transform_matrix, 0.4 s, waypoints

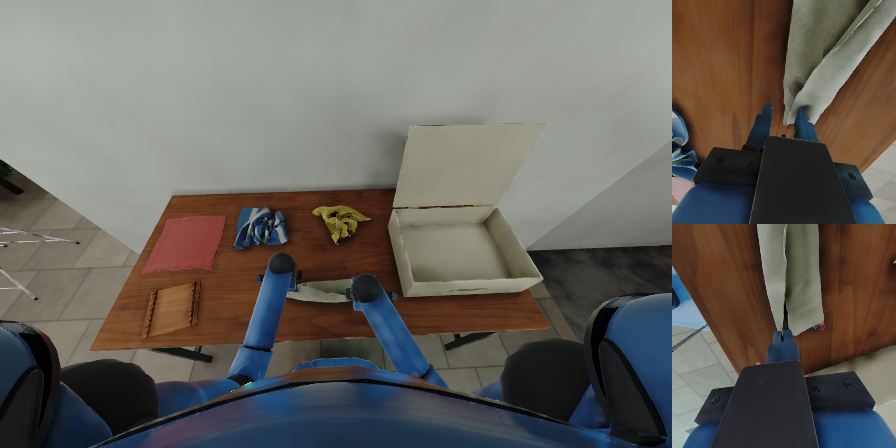R 363 -88 84, 24 0 -97, 97 1 24, 2. L 436 144 39, 14 0 -99, -99 0 -14, 34. Base. Camera 104 -3 858, 60 -2 -80, -4 -100 0
right matrix: -0.007 0.971 0.238 0.363 1.000 0.007 0.001 -0.088 0.000 0.238 -0.971 0.084; gripper: 0.002
left matrix: 0.004 -0.990 0.139 0.436 -1.000 -0.004 0.003 0.144 -0.002 -0.139 -0.990 0.039; gripper: 0.034
base: 0.000 0.000 0.000

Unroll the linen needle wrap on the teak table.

right matrix: -0.007 0.971 0.237 0.363 1.000 0.007 0.002 -0.088 0.000 0.237 -0.971 0.084; gripper: 0.004
left matrix: 0.004 -0.990 0.138 0.407 -1.000 -0.004 0.003 0.124 -0.002 -0.138 -0.990 0.088
